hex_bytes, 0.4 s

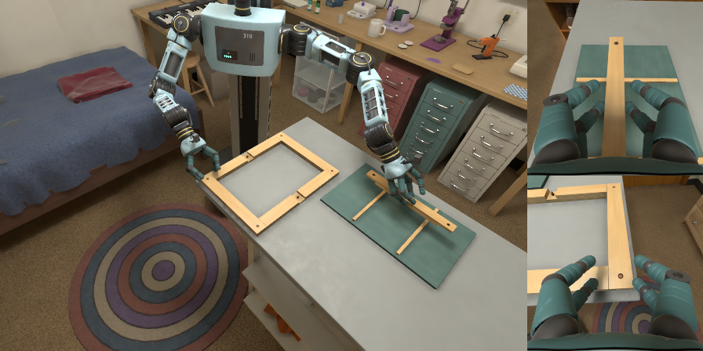R -169 782 745, 52 63 -58, -76 4 -64, 50, tips 19 -33 131, 19 33 131, -19 33 131, -19 -33 131. L 488 735 614, 52 63 -58, -74 -1 -67, 40, tips 19 28 131, 19 -28 131, -19 -21 134, -19 21 134. Base. Camera 1625, 2 73 68, 100 -3 0

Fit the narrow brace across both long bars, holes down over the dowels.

8008008008008008008E380080080080080080080080080080080F7FF7068EB6C480E8027E7A43800800800800800800800800800800800800800800800
